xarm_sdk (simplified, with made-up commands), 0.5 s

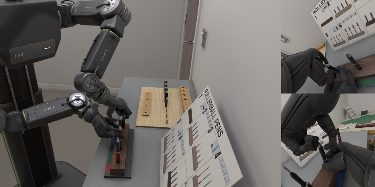R 505 69 72, 58 62 -53, 73 -69 0, 7, tips 14 28 105, 20 46 105, 6 48 105, -8 36 47, -18 35 43. L 502 70 117, 4 5 -100, -58 -81 -6, 10, tips 15 -24 90, 14 -55 91, 5 -37 62, -8 -34 55, -18 -32 49. Base. Camera 977 -480 616, -51 73 -46, 81 58 2
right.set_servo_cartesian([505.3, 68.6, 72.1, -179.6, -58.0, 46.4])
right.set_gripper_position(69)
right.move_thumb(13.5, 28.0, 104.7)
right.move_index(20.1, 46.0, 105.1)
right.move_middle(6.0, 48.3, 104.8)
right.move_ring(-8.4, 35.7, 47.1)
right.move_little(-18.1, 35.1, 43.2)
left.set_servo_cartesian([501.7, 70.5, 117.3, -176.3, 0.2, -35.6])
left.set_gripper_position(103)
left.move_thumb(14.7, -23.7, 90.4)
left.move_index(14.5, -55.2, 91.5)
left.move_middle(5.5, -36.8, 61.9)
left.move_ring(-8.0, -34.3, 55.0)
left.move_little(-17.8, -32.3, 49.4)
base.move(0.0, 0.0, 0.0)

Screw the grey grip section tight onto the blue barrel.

right.set_servo_cartesian([504.9, 68.2, 72.3, -179.6, -58.1, 46.4])
right.set_gripper_position(0)
right.move_thumb(13.5, 47.0, 97.7)
right.move_index(18.1, 36.9, 102.0)
right.move_middle(5.1, 40.2, 101.0)
right.move_ring(-8.9, 35.3, 47.5)
right.move_little(-17.8, 35.1, 43.2)
left.set_servo_cartesian([501.9, 69.4, 116.6, -176.2, 0.3, -35.7])
left.set_gripper_position(31)
left.move_thumb(14.7, -28.7, 89.4)
left.move_index(15.5, -50.1, 90.5)
left.move_middle(5.5, -37.0, 61.9)
left.move_ring(-8.0, -34.3, 55.2)
left.move_little(-17.8, -33.1, 50.1)
base.move(0.1, -0.1, 0.0)
